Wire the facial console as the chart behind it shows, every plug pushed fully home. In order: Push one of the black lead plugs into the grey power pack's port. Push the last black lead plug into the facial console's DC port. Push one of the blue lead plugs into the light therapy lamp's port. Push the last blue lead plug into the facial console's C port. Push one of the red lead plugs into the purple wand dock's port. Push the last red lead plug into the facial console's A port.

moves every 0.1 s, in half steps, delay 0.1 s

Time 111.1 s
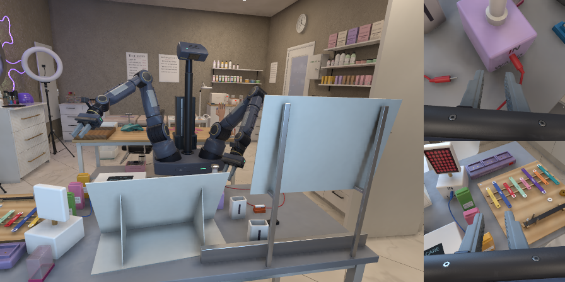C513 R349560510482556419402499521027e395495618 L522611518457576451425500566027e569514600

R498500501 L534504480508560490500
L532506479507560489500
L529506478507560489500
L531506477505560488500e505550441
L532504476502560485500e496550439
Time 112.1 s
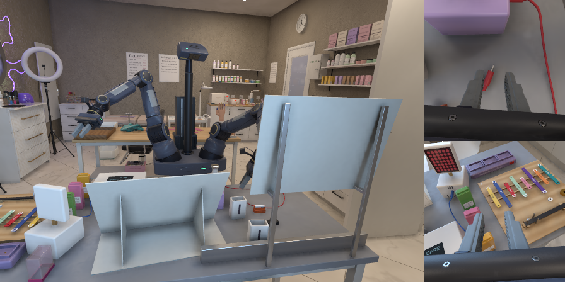C513 R349560509482556419402500521027e395495618 L540614505459591509523501597027e567536573

L515508486496532486500
L508506493496518493500
L502502499498506497500
hold
hold
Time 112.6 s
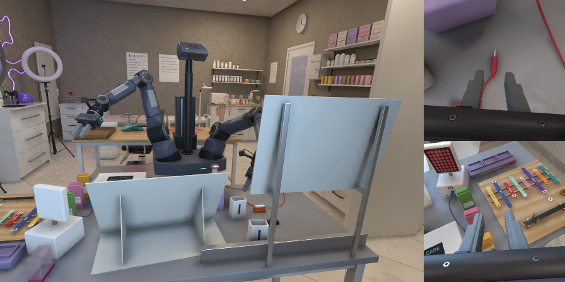C513 R349560509482556419402500521027e395495618 L542615502469594514542500591027e563538569

L501498502
hold
L496508505
L488526507
L485544509
L487556510
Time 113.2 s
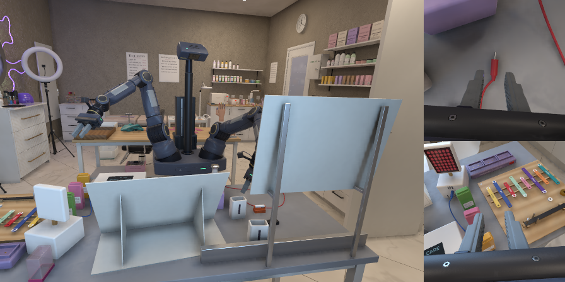C513 R349560509482556419402500521027e395495618 L540621503469594514541500591027e564539568

L492552507
L496542505e509526492
L499526503e507518496
hold
hold
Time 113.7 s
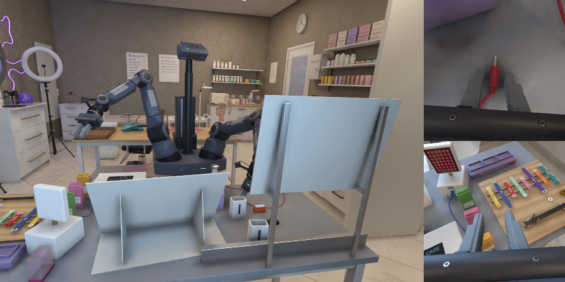C513 R349560509482556419402500521027e395495618 L539630504469594514541500591027e565543567

hold
L498498501500500500473
hold
hold
hold
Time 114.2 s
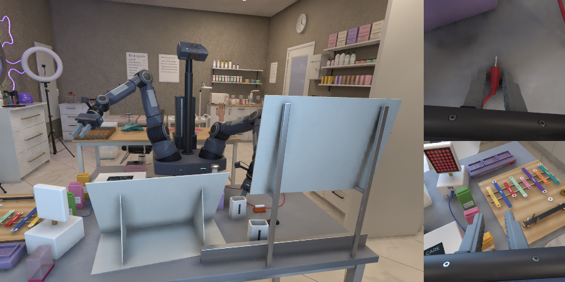C513 R349560509482556419402500521027e395495618 L539630504469594514541500591012e565543567

L501498502
hold
L501494502
L501486502
L501476502
L499468503
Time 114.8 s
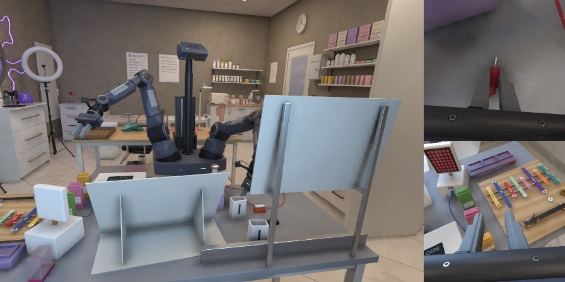C513 R349560509482556419402500521027e395495618 L539627504469594514541500591011e565542568

L499472503
L501484502
L501496502
hold
hold
R492496521500504500500 L490482515501490506500
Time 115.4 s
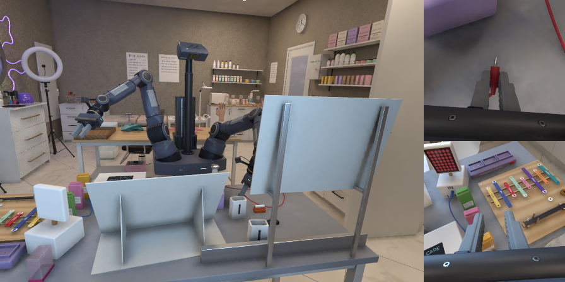C513 R349560509482556419402500521027e395495618 L539624504469594514541500591011e564540568

R483496542502508499500 L479466531504480514500
R475492568502514499500 L467458545505470520500
R470490586502518499500 L455462553506462526500
R465490602502522499500 L445468556507456531500
R461488614503526498500 L437474558504454535500e539474570
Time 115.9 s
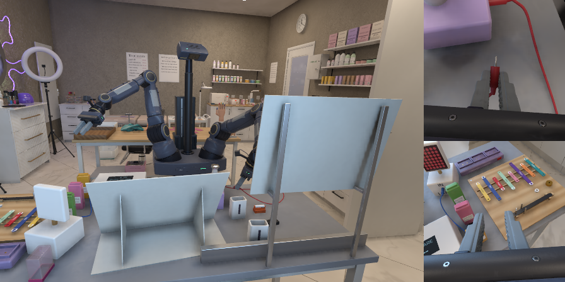C513 R343559524474557422405500532027e404495628 L531616513452587508518501598011e571531581

R463488610505526497500 L431480555502454534500e539480570
R467490601506524499500 L427486550500452535500e535484567
R471492585504520500500 L417490545494450534500e531490560
R478494564503516498500 L408494541492450530500
R487496533 L403496532492452526500
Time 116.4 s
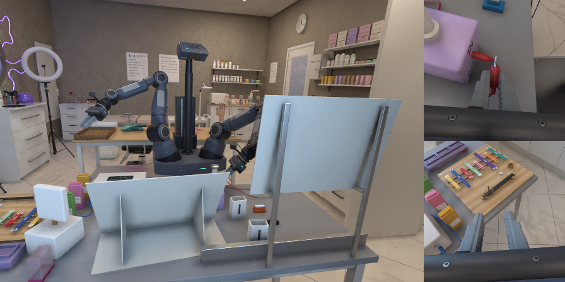C513 R335556550459560431414500551027e419495634 L511612527430569481474500597011e580527597

L396498525492452521500
R498500501 L392494518492454514500
L393490512495456508500
L392486506499460503500
L393484501502464496500
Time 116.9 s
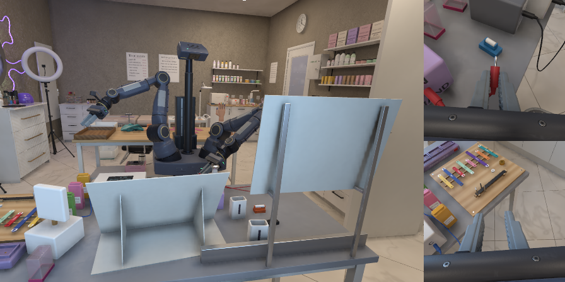C513 R334556553458561433415500553027e419495634 L484611532436557449437499578011e578534587

L396480497507464491500
L396476497510464489500
L397474496514466489500
L400474497518466487500
L398476500521466488500
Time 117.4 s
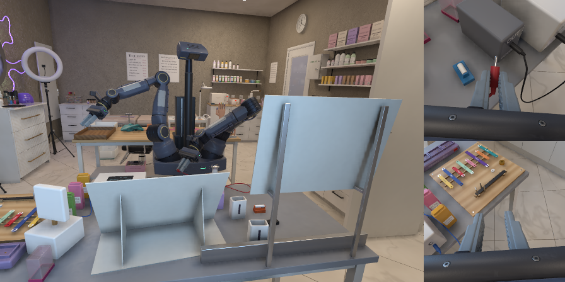C513 R334556553458561433415500553027e419495634 L459606531457565438417499556011e549525569

L396480506522466489500
L395486507523464491500
L396494509522462494500
L396508509520462495500
L397520510519460496500
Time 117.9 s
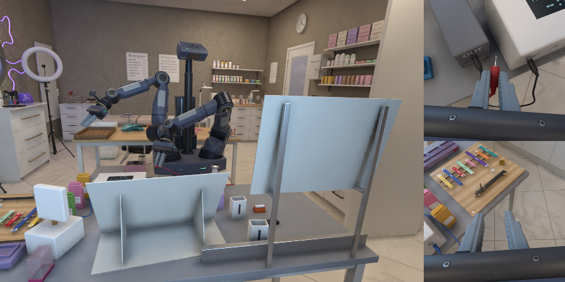C513 R334556553458561433415500553027e419495634 L432602531484580442404499526011e512521563

L399534511513460499500
L406544510510462501500
L417554505505466501500
L428558501501470502500
L449552493498478501500
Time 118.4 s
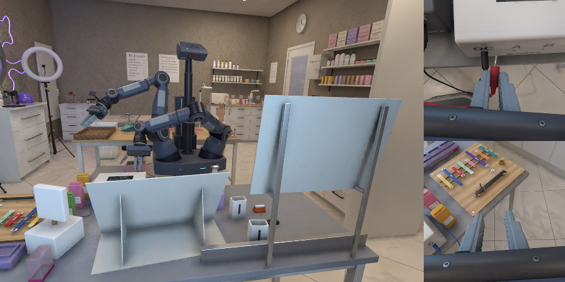C513 R334556553458561433415500553027e420495634 L404614534506587452401500489011e472540566

L468538486498484501500
L486518488
L495504496498498501500
L502498499
hold
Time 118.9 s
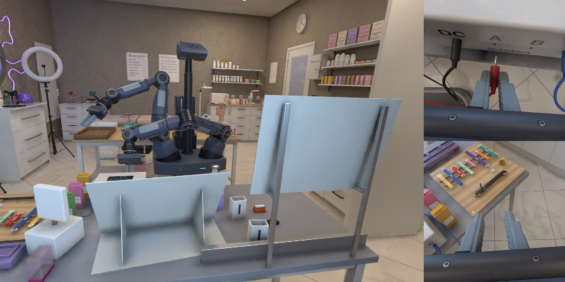C513 R334556553458561433415500553027e420495634 L398621532510587452402500479011e466546568

hold
hold
hold
L500498500
hold
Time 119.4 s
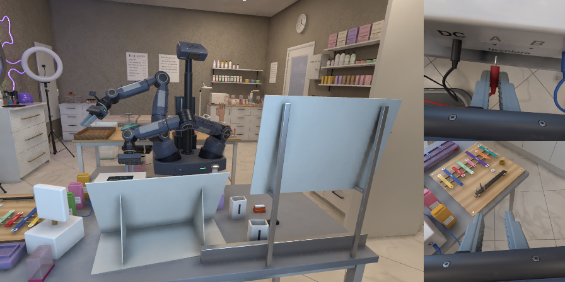C513 R334556553458561433415500553027e420495634 L398621532510587452402500479011e466546568

hold
hold
hold
hold
hold
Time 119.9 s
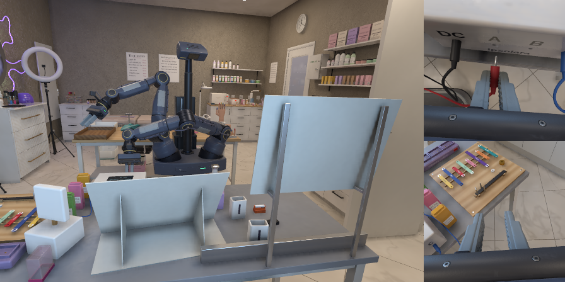C513 R334556553458561433415500553027e420495634 L398621531510587452402500479011e466546568

hold
hold
hold
hold
hold
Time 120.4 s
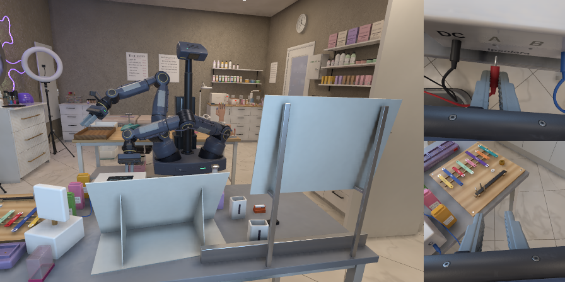C513 R334556553458561433415500553027e420495634 L398621531510587452402500479011e466546568

hold
hold
hold
hold
hold
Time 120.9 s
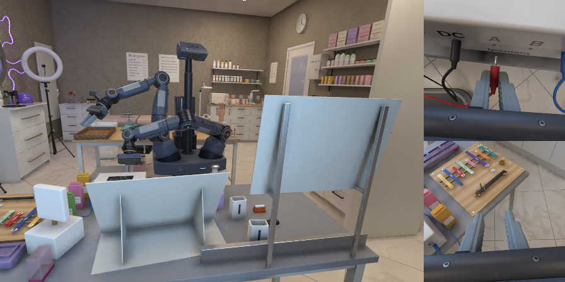C513 R334556553458561433415500553027e420495634 L398621531510587452402500479011e466546568

hold
hold
hold
hold
hold
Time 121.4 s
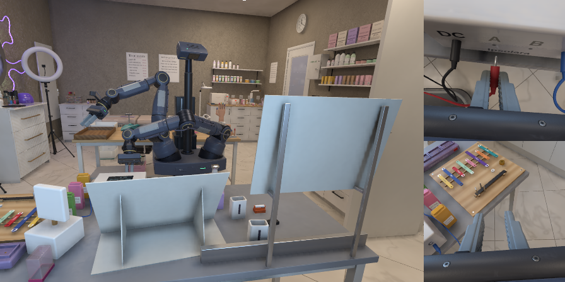C513 R334556553458561433415500553027e420495634 L398621531510587452402500479011e466546568

hold
L503496498507500503500
L504494495514500503500
L505494492519502505500
L504496495521502504500
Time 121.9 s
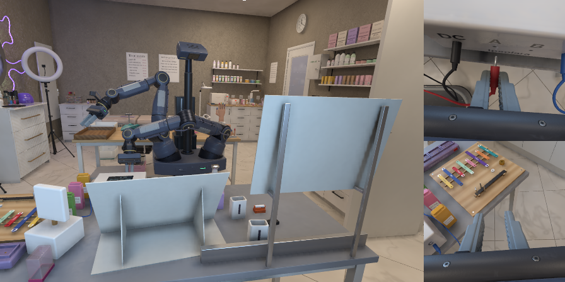C513 R334556553458561433415500553027e420495634 L398620531509589456402500479011e467546567

L506496494516500504500
L504496495509500504500
L503496498
L503496501500500500500
hold
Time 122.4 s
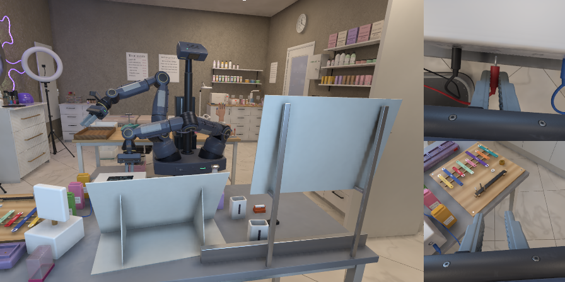C513 R334556553458561433415500553027e420495634 L399620529506594467402499480011e470548564

hold
L503502501
L505504501499502498500
hold
L503500498
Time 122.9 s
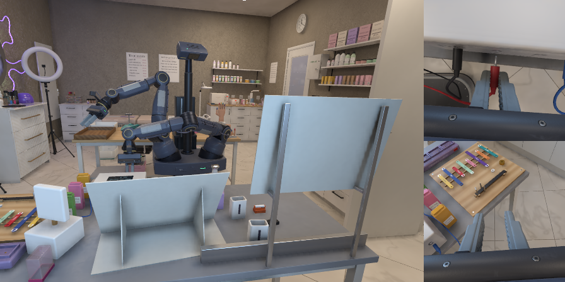C513 R334556553458561433415500553027e420495634 L399620529507594466402500481011e470548564

L503498493
L503498489
L505498488
L505500488
L505500485
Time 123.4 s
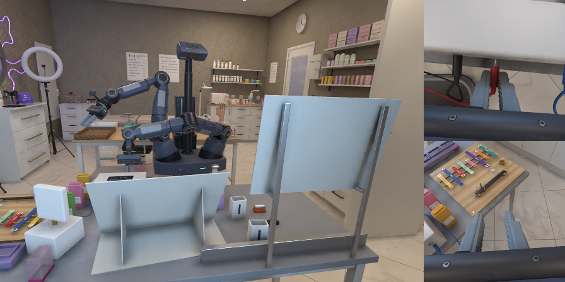C513 R334556553458561433415500553027e420495634 L400620527507594466402500481011e470549564

L506500483500500500500
L506500483
L507500480
L507498480
hold
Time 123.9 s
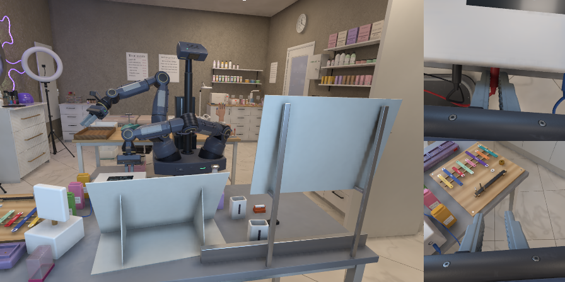C513 R333556553458561433415500553027e419495634 L400620525507594468402501481011e470550563

hold
hold
L502500496
L501500502
L502500503
L502498503
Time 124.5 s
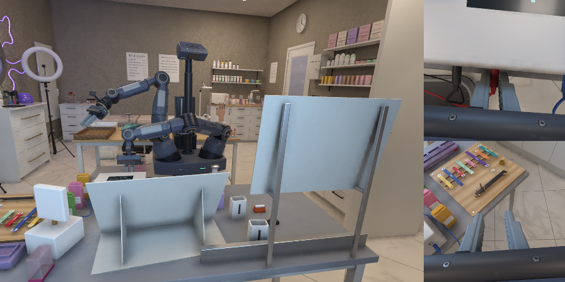C513 R334556553458561433415500553027e420495634 L400620525507594467402500481011e470550563

hold
hold
L502498503500500500516
hold
hold
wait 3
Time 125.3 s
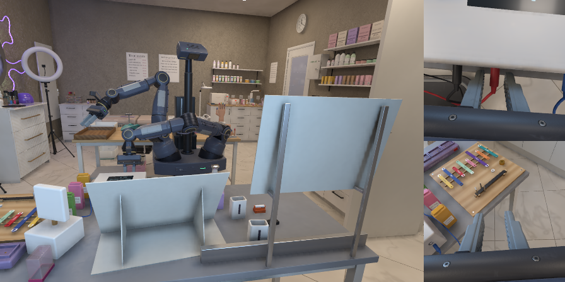C513 R334556553458561433415500553027e420495634 L400620525507594467402500481027e471549563

L501500502
hold
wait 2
L500476507
L498452515497500499540
L494424522482500497540
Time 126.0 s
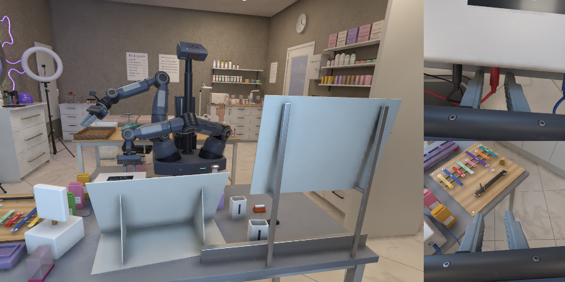C513 R334556553458561433415500553027e420495634 L400617526507594466402501481027e471547564

L493412527466500494540
L492400533461500493540
L494402536465500493540
L495402538476500495540
L496404537486500497540
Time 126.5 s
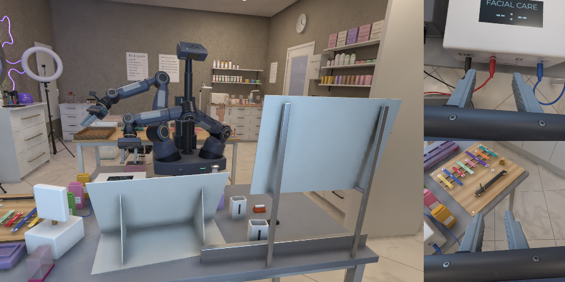C513 R334556553458561433415500553027e420495634 L398596532511582444402500481055e468534573

L499416533495500499540
L500436528500500500500
L502464515
hold
hold
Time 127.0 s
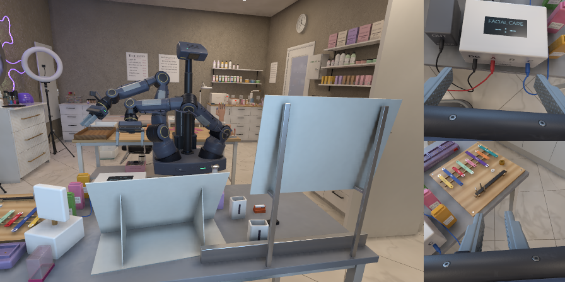C513 R334556553458561433415500553027e420495634 L397578540511579440402500481109e469525580

hold
hold
hold
L501498502
hold
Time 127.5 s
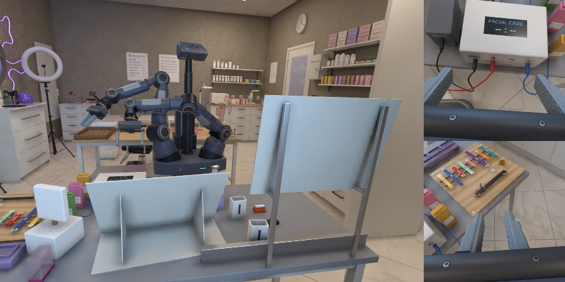C513 R334556553458561433415500553027e420495634 L397578540512579440402500481109e468525580

hold
hold
hold
hold
hold
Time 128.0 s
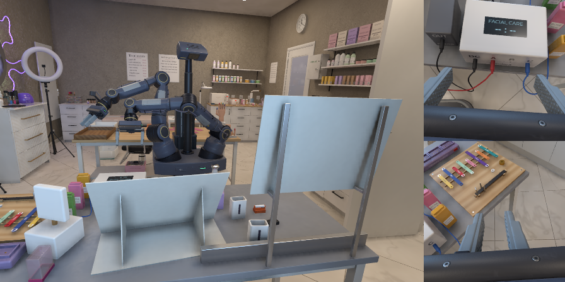C513 R334556553458561433415500553027e420495634 L397578540512579440402500481109e468525580

done
